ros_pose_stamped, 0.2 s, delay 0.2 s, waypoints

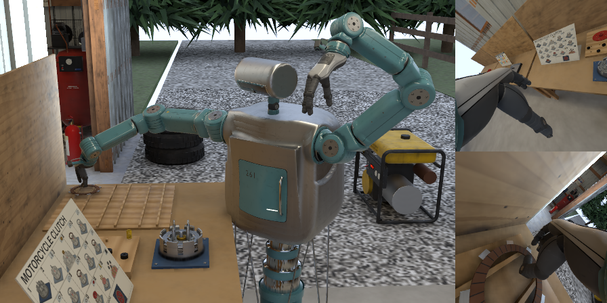R 298 -791 21, -3 -7 -100, -36 -93 8, 16, tips 17 26 106, 17 69 107, 6 44 74. L 325 306 496, 0 0 -100, -100 0 0, 96, tips 15 12 123, 21 -106 124, 4 -106 125. Base. Camera 1563 1000 776, -75 -60 -28, -63 78 0
right_pose: {position: {x: 0.2978, y: -0.7911, z: 0.0211}, orientation: {x: 0.982, y: -0.185, z: -0.009, w: 0.039}}
right_gripper: {position: 0.0155}
right_thumb: {thumb_x: 0.0168, thumb_y: 0.0258, thumb_z: 0.1064}
right_index: {index_x: 0.0173, index_y: 0.0689, index_z: 0.1074}
right_middle: {middle_x: 0.0058, middle_y: 0.0439, middle_z: 0.0741}
left_pose: {position: {x: 0.3250, y: 0.3058, z: 0.4958}, orientation: {x: 0.707, y: -0.707, z: -0.001, w: 0.001}}
left_gripper: {position: 0.0960}
left_thumb: {thumb_x: 0.0152, thumb_y: 0.0120, thumb_z: 0.1231}
left_index: {index_x: 0.0212, index_y: -0.1056, index_z: 0.1242}
left_middle: {middle_x: 0.0041, middle_y: -0.1062, middle_z: 0.1253}
base: {forward: 0.0000, left: 0.0000, turn_left: 0.000}

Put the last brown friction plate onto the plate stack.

right_pose: {position: {x: 0.2982, y: -0.7915, z: 0.0129}, orientation: {x: 0.982, y: -0.185, z: -0.009, w: 0.039}}
right_gripper: {position: 0.0089}
right_thumb: {thumb_x: 0.0178, thumb_y: 0.0308, thumb_z: 0.1065}
right_index: {index_x: 0.0173, index_y: 0.0648, index_z: 0.1081}
right_middle: {middle_x: 0.0068, middle_y: 0.0440, middle_z: 0.0733}
left_pose: {position: {x: 0.3247, y: 0.3062, z: 0.4953}, orientation: {x: 0.707, y: -0.707, z: 0.000, w: 0.000}}
base: {forward: 0.0001, left: 0.0002, turn_left: 0.000}
